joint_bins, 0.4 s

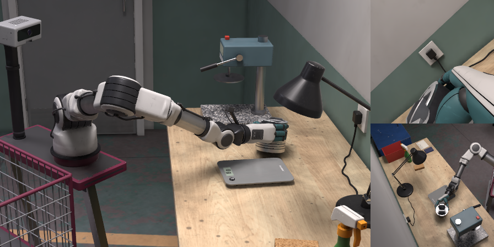R joints 113 64 64 109 114 22 -103, 695 -629 99, 91 35 -22, 36 -93 2, 83, tips 12 1 126, 20 105 123, 1 94 126, -14 99 122. Camera -971 -1700 894, 70 61 -37, 66 -75 1

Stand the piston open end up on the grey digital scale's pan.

129 125 130 128 127 126 132 182 128 128 128 128 128 128 128 128 128 128 128 128
